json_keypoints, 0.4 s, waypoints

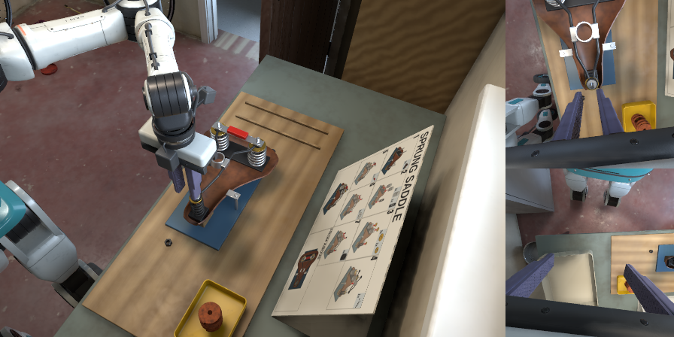R 342 -6 389, 0 0 -100, 0 100 0, 128. L 386 376 184, 0 0 -100, 98 19 0, 26. Base. Camera 746 100 870, -34 47 -81, 79 61 2
{"right": {"points": [342.0, -6.1, 508.9, 342.0, -80.1, 388.9, 342.0, 67.9, 388.9]}, "left": {"points": [385.3, 376.1, 304.3, 408.3, 380.3, 184.4, 363.5, 371.5, 184.2]}, "base": [0.0, 0.0, 0.000]}

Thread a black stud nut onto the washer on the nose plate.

{"right": {"points": [342.2, -6.2, 508.8, 342.1, -80.1, 388.7, 342.1, 67.9, 388.8]}, "left": {"points": [367.2, 313.5, 258.4, 389.8, 317.9, 138.5, 345.0, 309.2, 138.4]}, "base": [-0.2, 0.0, 0.000]}
